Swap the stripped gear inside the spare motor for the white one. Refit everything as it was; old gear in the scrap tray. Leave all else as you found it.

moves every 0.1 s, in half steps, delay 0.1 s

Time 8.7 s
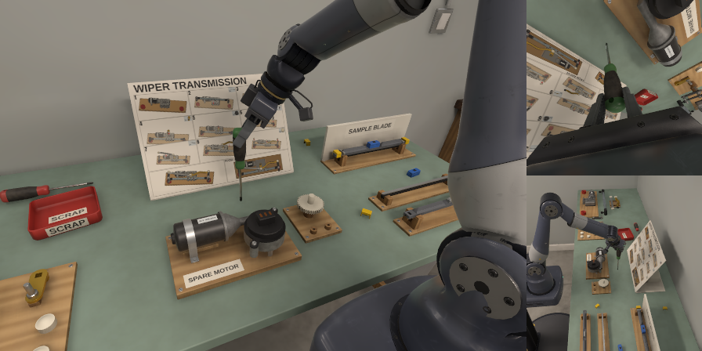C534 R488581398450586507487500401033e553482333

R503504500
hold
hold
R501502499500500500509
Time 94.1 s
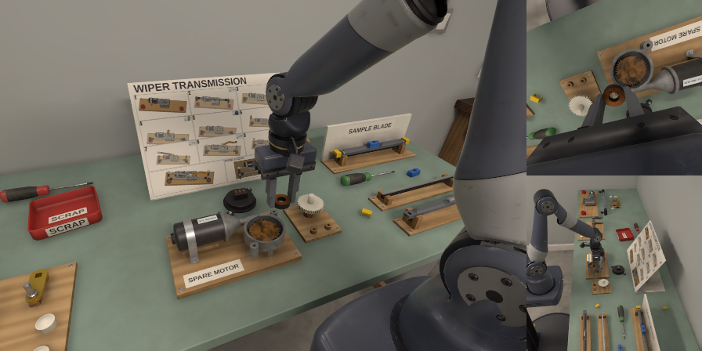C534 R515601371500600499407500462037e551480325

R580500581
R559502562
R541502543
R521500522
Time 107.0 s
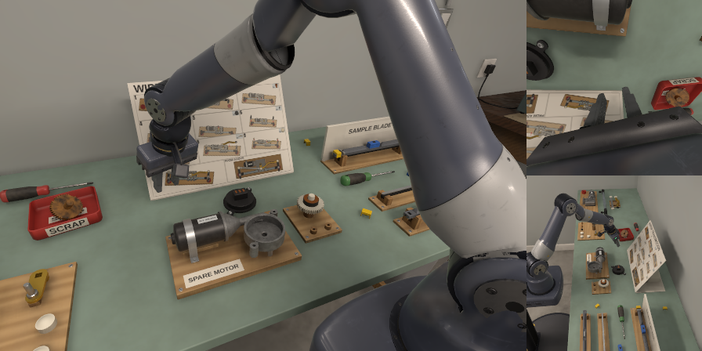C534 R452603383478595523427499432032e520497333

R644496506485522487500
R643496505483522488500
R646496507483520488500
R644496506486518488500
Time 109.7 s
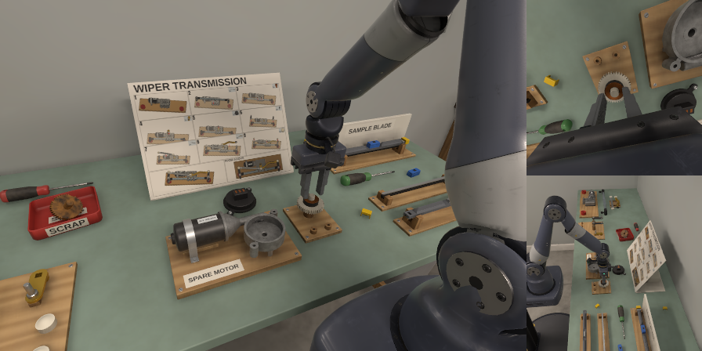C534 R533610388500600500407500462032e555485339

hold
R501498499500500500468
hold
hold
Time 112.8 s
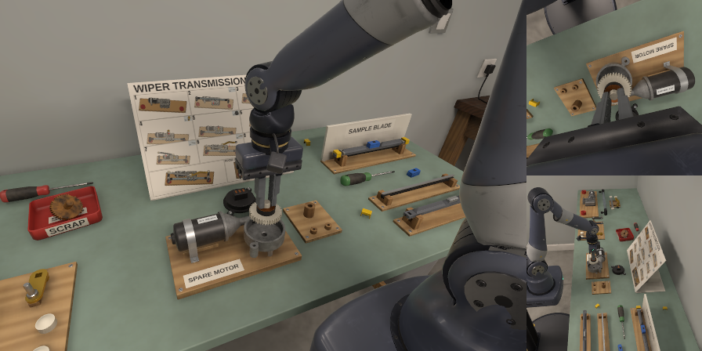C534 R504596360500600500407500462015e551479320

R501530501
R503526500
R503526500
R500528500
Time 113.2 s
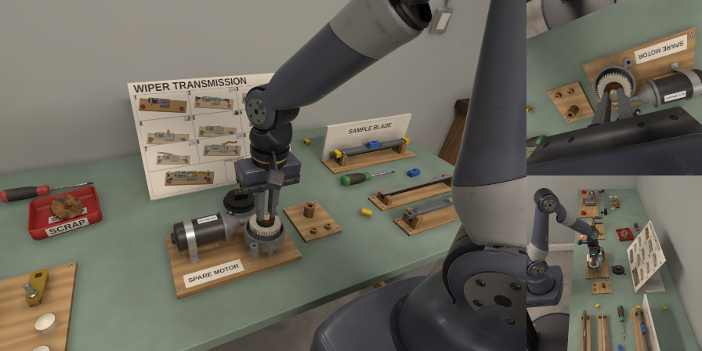C534 R505604361500600500407500462015e546481324

R500528500
R501516501
R501504501
hold
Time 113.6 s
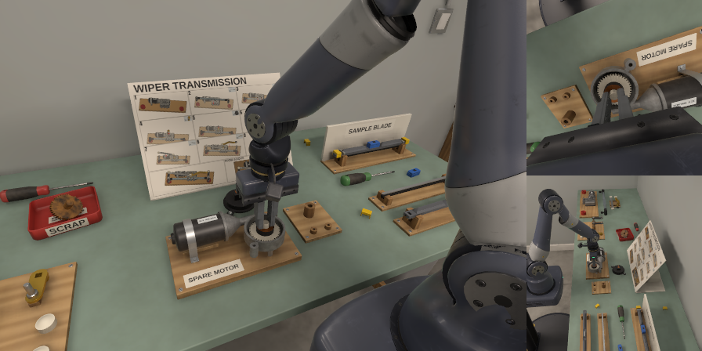C534 R504609361500600500407500462015e543483327

hold
R501502501500500500513
hold
hold
hold
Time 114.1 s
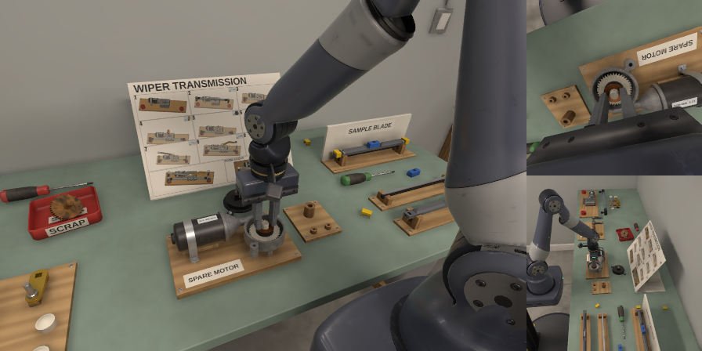C534 R504610361500600500407500462027e543483327

R501490499
R501478499
R498466507501510501500
R494456520500526500500
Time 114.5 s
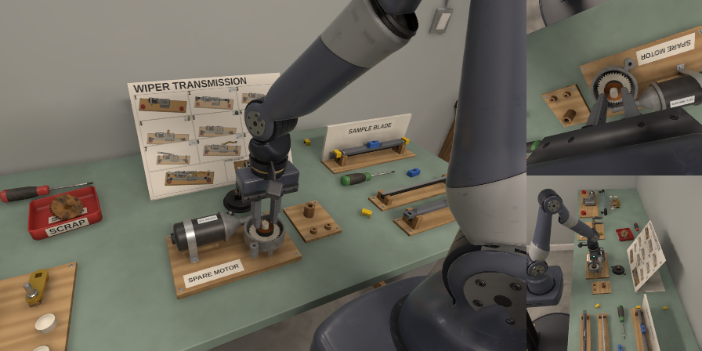C534 R504608361500600500407500462028e544482326

R485462539500554500514
R477482560500582500500
R471496574500600500500
R470500576500604500500
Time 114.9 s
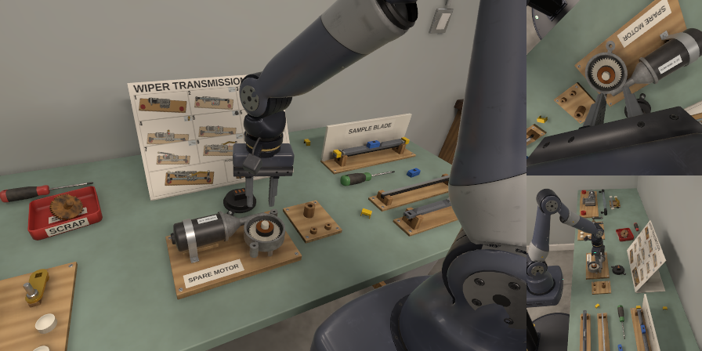C534 R501601369500600500400500501038e545482327

R470500576500606500500
R469500574500604500500
R470510573501592501500
R474526566501570501500
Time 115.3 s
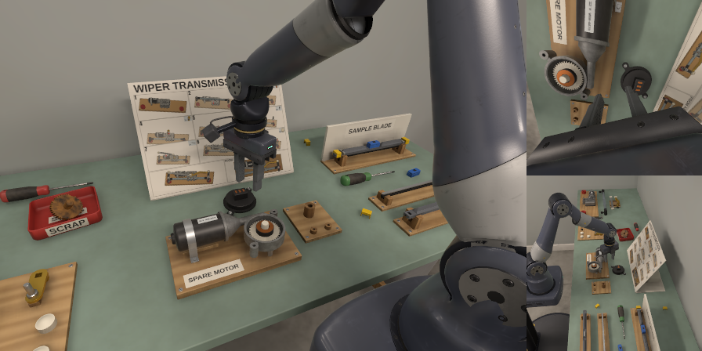C534 R494601386500600499431501573042e539489338

R482538551500546500500
R487540532501520499500
R494530517
R500512506501500501500
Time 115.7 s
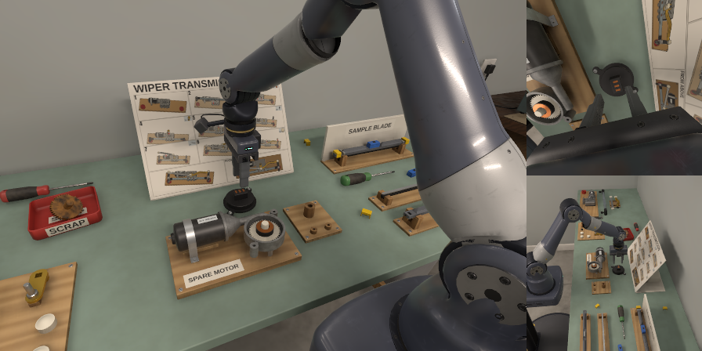C534 R489608397501600500462501593042e533497347

hold
hold
hold
hold
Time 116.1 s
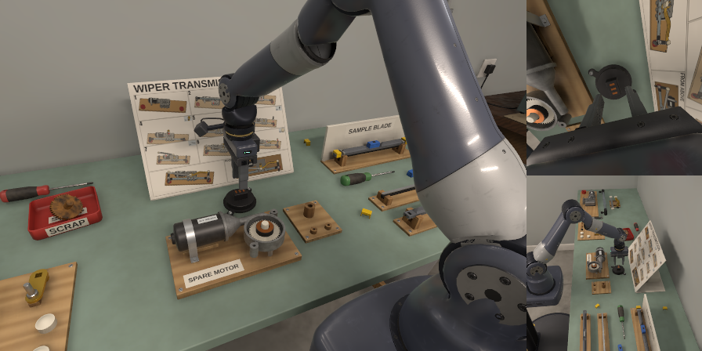C534 R489610398500600500462500593042e532498348

hold
R503498497
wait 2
R501498499
hold
R501502499
R504520499
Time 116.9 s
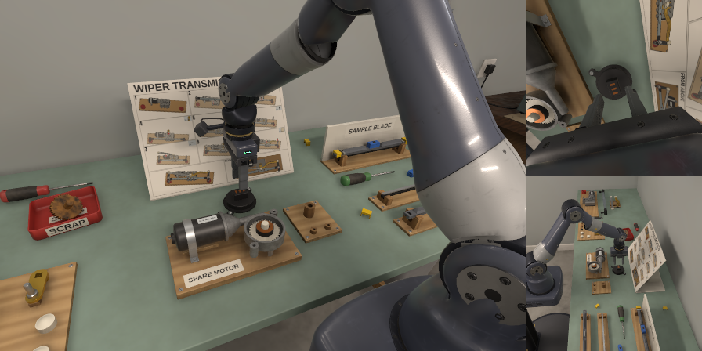C534 R489610398500600500462500593042e532498348

R506540500
R506544500
R504538499
R501520499
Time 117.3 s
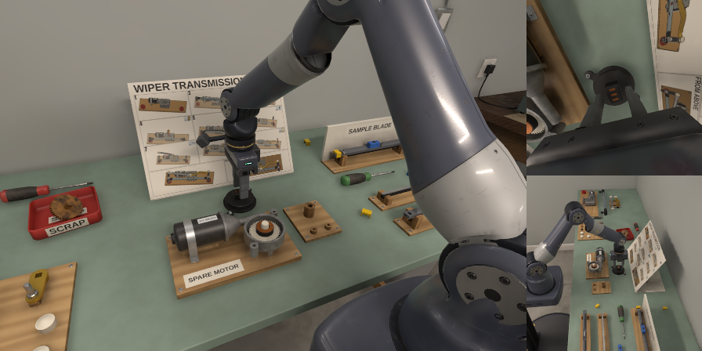C534 R489618398500600500462500593042e530501350

hold
hold
R501498499500500500497
hold
hold
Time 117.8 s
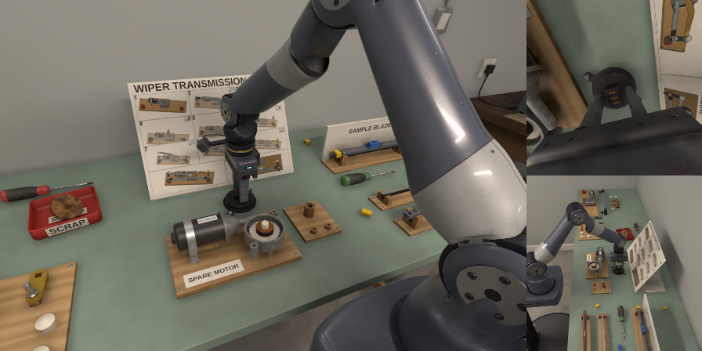C534 R489620398500600500462500593042e529502351

R503498500500500500497
hold
R503498500501500501497
hold
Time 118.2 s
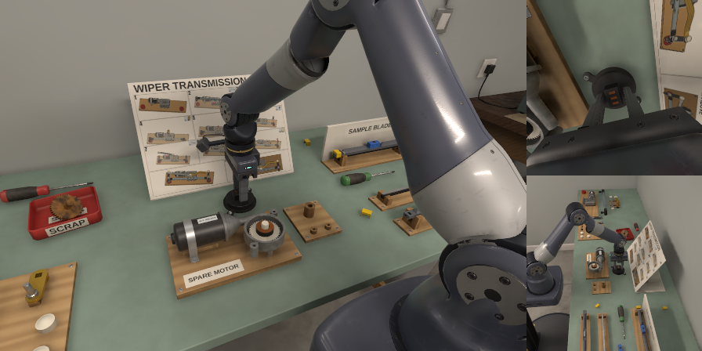C534 R489620398500600500462500593036e529502351

R501498499500500500497
hold
R501498499500500500497
hold
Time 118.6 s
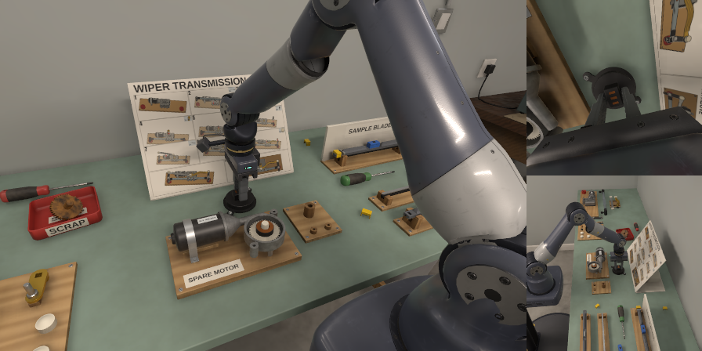C534 R489620398500600500462500593030e529502351

R501498499500500500497
hold
R503500500500500500497
hold
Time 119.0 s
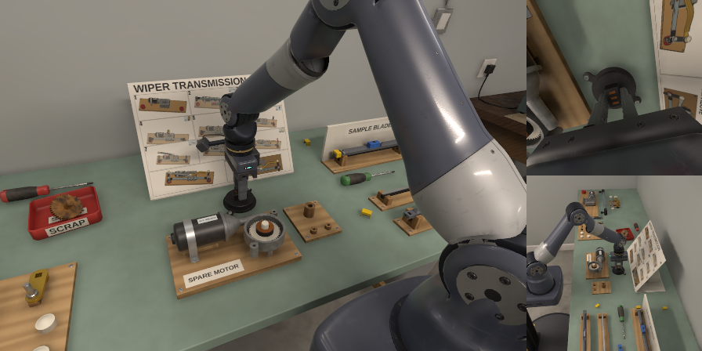C534 R489620398500600500462500593024e529502351

hold
hold
hold
R501494499
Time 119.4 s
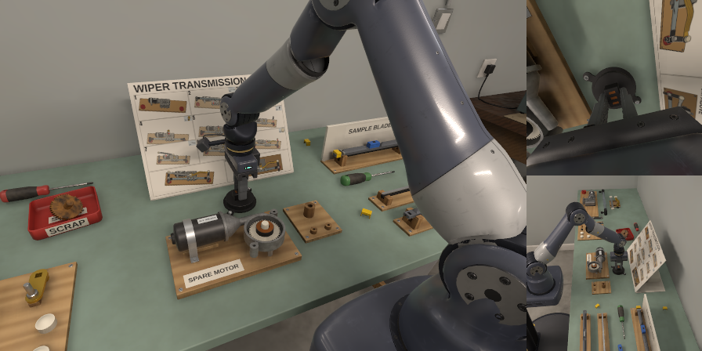C534 R489620398500600500462500593024e529502351

R501486499
R501474499
R501462499
R501444499
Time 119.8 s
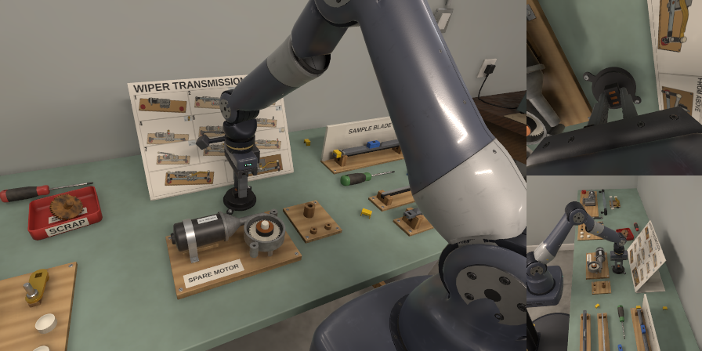C534 R489617398500600500462500593024e530501350

R503428497
R506416494
R509412486
R522434451
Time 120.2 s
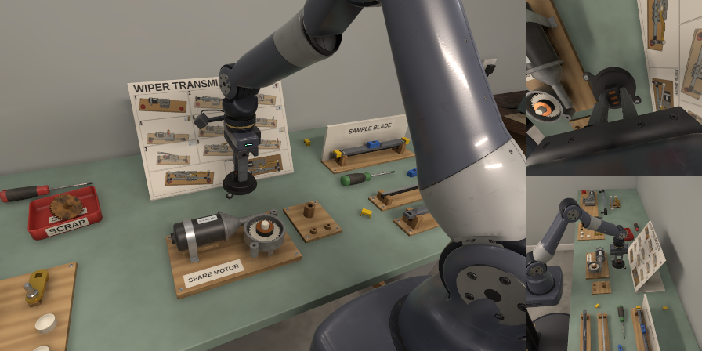C534 R489603398500600500462500593024e535495345

R536466413
R543486395
R548496388
R545502396
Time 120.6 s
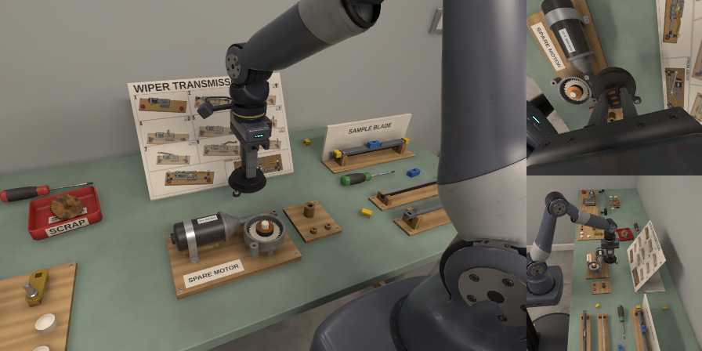C534 R496593382500600501462500593024e543484332

R540508406
R530520436
R518530461
R509532483
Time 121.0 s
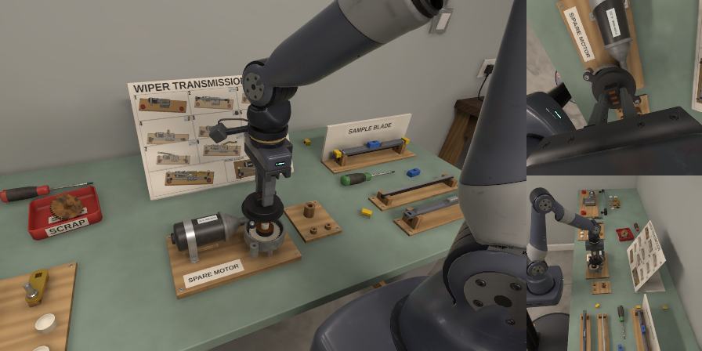C534 R504595362500600501462499593024e550479321

R503528494
R500518500
hold
hold
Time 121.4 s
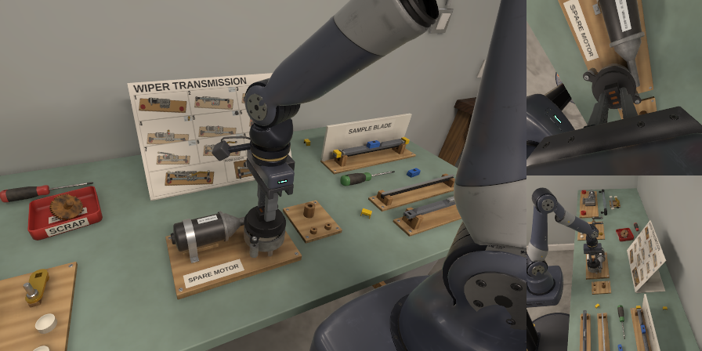C534 R505602360500600500462500593024e548480322

R503498500
hold
hold
hold
R501500501
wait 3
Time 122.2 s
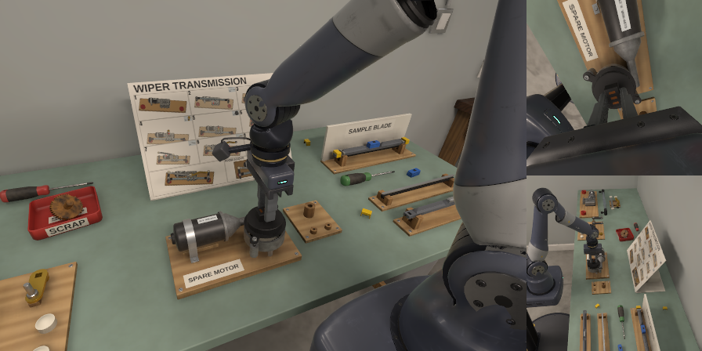C534 R505602360500600500462500593024e548480322

R501500499
R501504499
R503506500
R503506500
R503504500
R503506500
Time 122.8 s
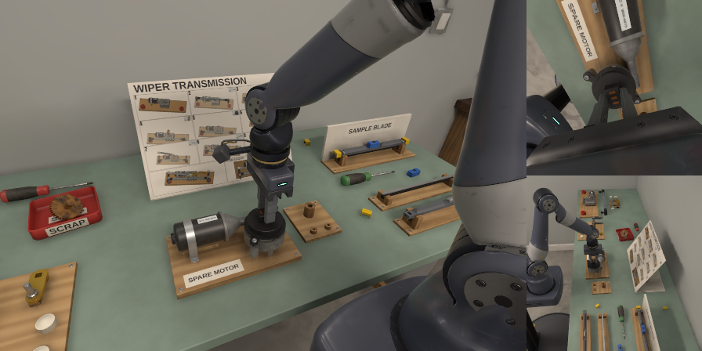C534 R505603360500600500462500593024e547481323

R503508500
R501508499
R501508499
hold
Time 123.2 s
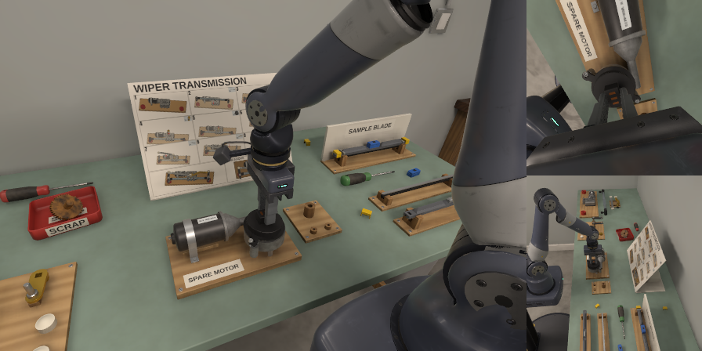C534 R505604360500600500462500593024e547481324

hold
hold
hold
hold
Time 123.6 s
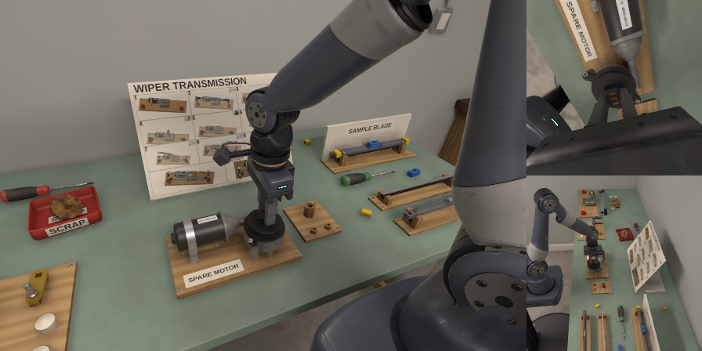C534 R505604360500600500462500593024e546481324

hold
hold
hold
hold
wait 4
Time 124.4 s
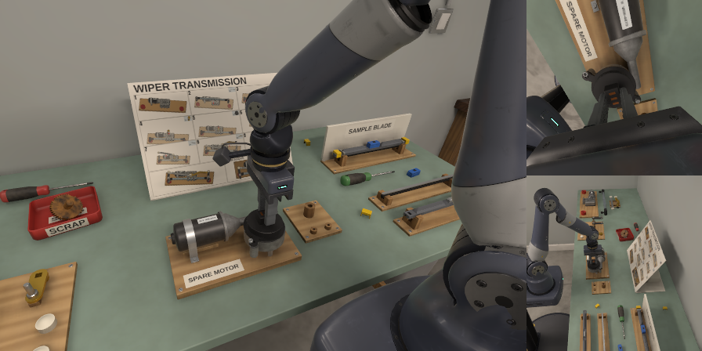C534 R505604360501600500462500593024e546481324

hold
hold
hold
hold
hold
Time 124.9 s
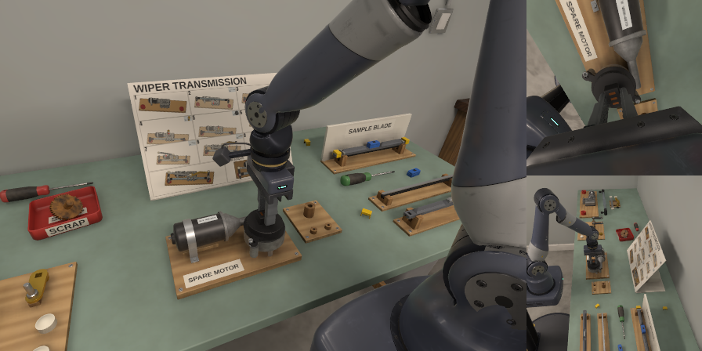C534 R505604360501600500462500593024e546481324

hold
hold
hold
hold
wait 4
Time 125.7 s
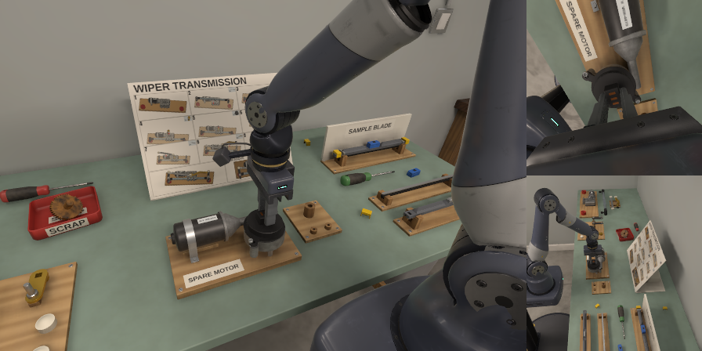C534 R505604360501600500462500593024e546481324

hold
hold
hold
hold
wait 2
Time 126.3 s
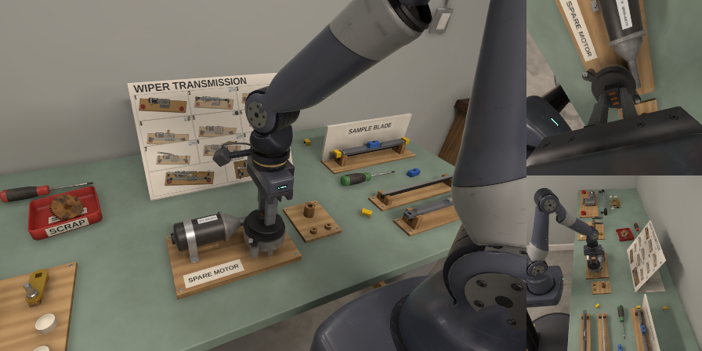C534 R505604360501600500462500593024e546481324

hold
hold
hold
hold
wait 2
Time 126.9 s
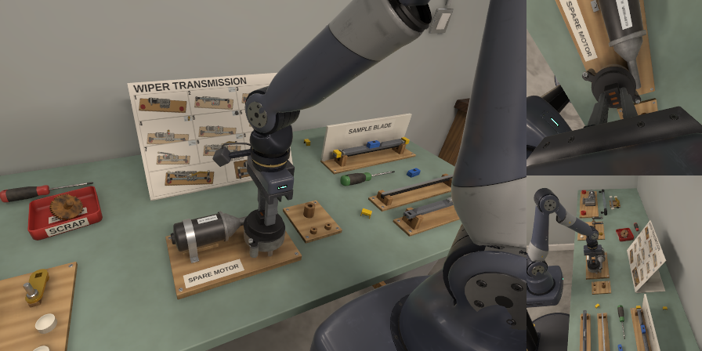C534 R505604360501600500462500593024e546481324

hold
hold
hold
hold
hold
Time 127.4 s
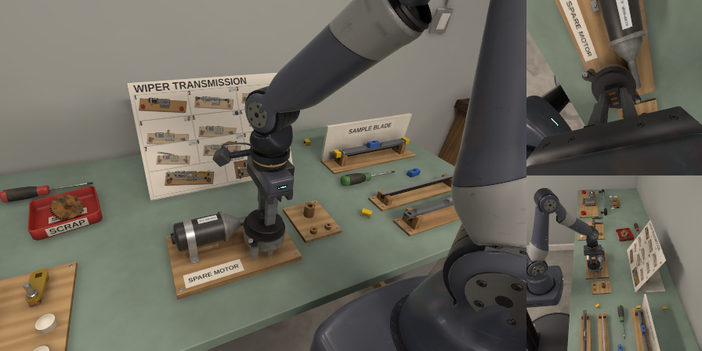C534 R505604360501600500462500593024e546481324

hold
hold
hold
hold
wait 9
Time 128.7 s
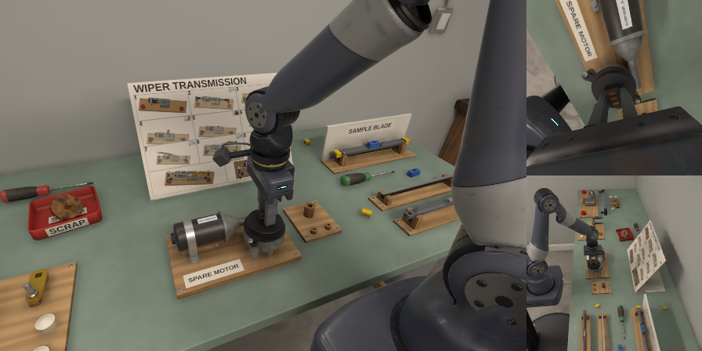C534 R505604360501600500462500593024e546481324

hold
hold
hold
R501500499
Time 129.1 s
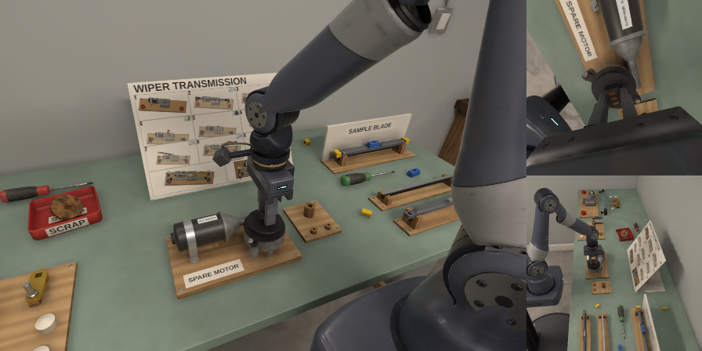C534 R505604360501600500462500593024e546481324

R501494499
R501490499
R501490501
R501490501
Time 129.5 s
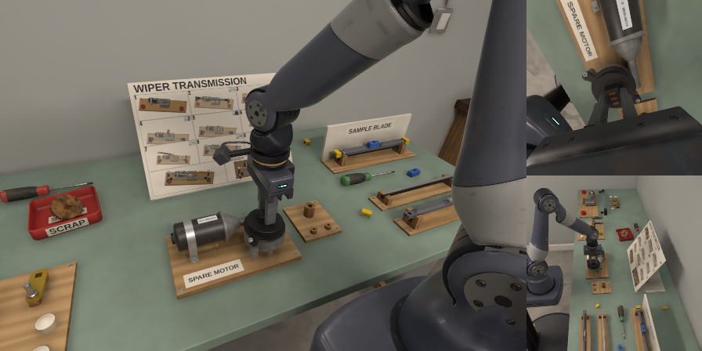C534 R505604360501600500462500593024e547481323

R501490499
R501488499
R501492499
hold
